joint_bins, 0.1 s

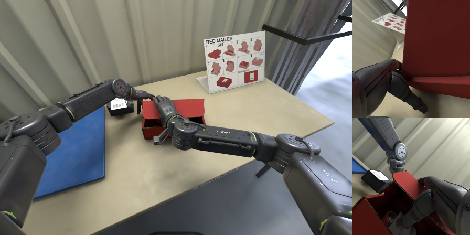R joints 59 24 -82 111 -9 -61 76, 545 66 919, 58 27 -77, 70 33 64, 81, tips 14 -7 103, 16 102 97, 3 94 105, -11 91 102, -24 88 85. L joints 73 32 -82 61 97 -43 -28, 666 148 835, 5 -7 -100, -68 73 -9, 81, tips 13 11 103, 12 -87 104, 3 -90 105, -11 -90 103, -23 -86 87. Torso joints 666. Base. Head 0 47. Camera 129 -2 1336, 68 0 -73, 0 -100 0

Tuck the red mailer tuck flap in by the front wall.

128 128 128 127 129 129 128 250 127 129 128 128 127 128 128 128 128 128 128 128 128 130 127 128 128 128 127 128 128 128 231 128 128 128 128 128 128 128 128 128 128 128 128 128 128 128 128 128 128 128 128 128
